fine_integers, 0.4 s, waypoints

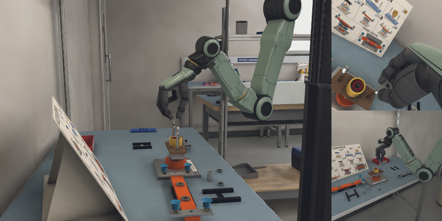R 497 261 186, 0 0 -100, 98 21 0, 10, tips 20 41 149, 30 68 150, 8 72 150, -13 50 68. Base. Camera 425 1383 389, 9 -98 -17, -100 -9 -1
49685,26071,18640,-19725,-24444,-88,1003,1975,4069,14850,3045,6799,14985,798,7166,14982,-1327,5008,6836,0,0,0

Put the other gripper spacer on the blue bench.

51544,26257,20636,-19733,-24390,-15,0,1989,4893,14619,2953,6410,14819,762,6615,14781,-1376,5132,6743,3,0,0
